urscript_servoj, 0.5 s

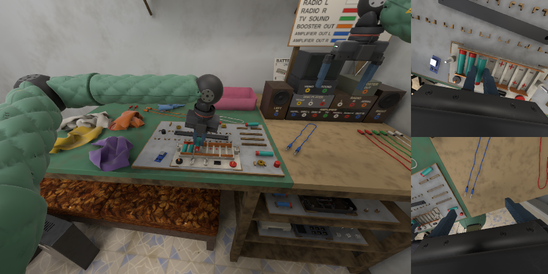R joints 100 52 -70 102 -78 115 -126, 727 -307 1087, 0 0 -100, 0 -100 0, 110. L joints 100 44 -90 127 95 -102 90, 596 140 884, 6 19 -98, 14 -97 -18, 17. Torso joints 454. Base. Camera 148 17 1231, 80 17 -57, 21 -98 0
servoj([1.7460, 0.9040, -1.2237, 1.7777, -1.3539, 2.0137, -2.2009]) # right
rq_move(0) # right
servoj([1.7477, 0.7704, -1.5716, 2.2166, 1.6572, -1.7728, 1.5720]) # left
rq_move(215) # left
set_torso([0.454])
set_base([0.000, 0.000, 0.0000])

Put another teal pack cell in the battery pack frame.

servoj([1.7467, 0.7745, -1.5721, 2.2174, 1.6551, -1.7730, 1.5688]) # left
rq_move(255) # left
set_base([0.000, 0.000, 0.0007])
